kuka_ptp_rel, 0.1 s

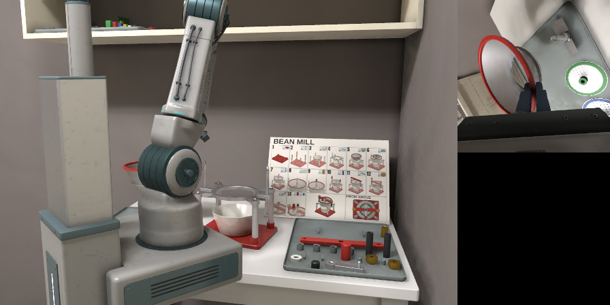R joints -11 17 43 135 65 18 -21, 254 390 191, -12 59 -80, 15 -79 -60, 7. Torso joints 488. Base. Camera -402 -861 495, 58 80 -17, 81 -59 0

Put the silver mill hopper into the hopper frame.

PTP_REL {A1 2.02, A2 -3.16, A3 -1.66, A4 -0.47, A5 -2.73, A6 4.88, A7 1.59}
GRIP(0.0)
